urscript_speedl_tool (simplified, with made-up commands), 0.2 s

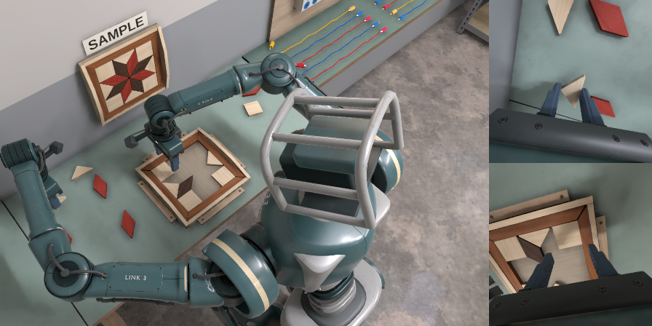R -153 991 641, 0 100 0, -66 0 75, 61. L -441 996 506, 0 100 0, 77 0 -63, 33. Base. Camera 1051, 5 84 54, 100 -6 0

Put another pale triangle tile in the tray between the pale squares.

right: speedl(in_tool([-0.184, 0.010, -0.003, -0.01, 0.00, 0.21]), a=5)
right: rq_move(113)
left: speedl(in_tool([0.168, 0.146, -0.021, 0.02, -0.01, 0.07]), a=5)
left: rq_move(197)
set_base([0.000, 0.000, 0.00])
